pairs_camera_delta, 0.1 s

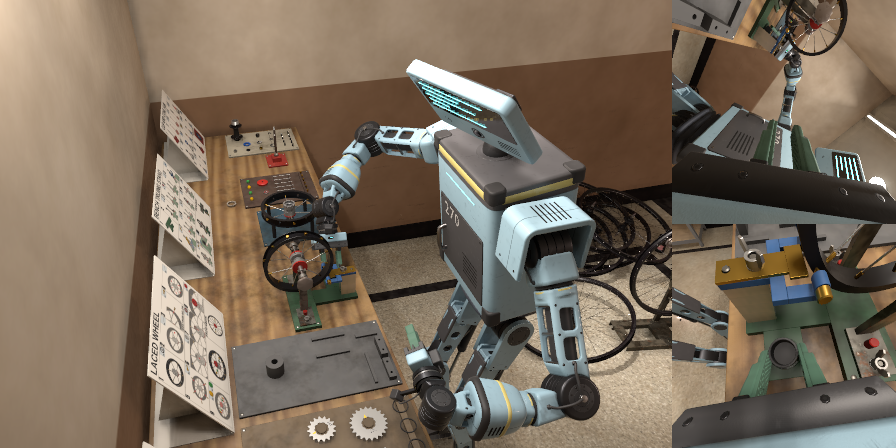R -12 153 1755, 11 99 -7, -95 9 -29, 37. L 186 267 1308, -14 -61 78, -42 -68 -60, 21. Base. Camera 1166, -1 -82 -58

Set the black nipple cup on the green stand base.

R: position x=+1 y=+0 z=+8 rotation rx=+0.9 ry=+0.0 rz=+0.0 grip=-37 | L: position x=-1 y=-1 z=+0 | base forward=+0 left=+0 turn_left=+0.0
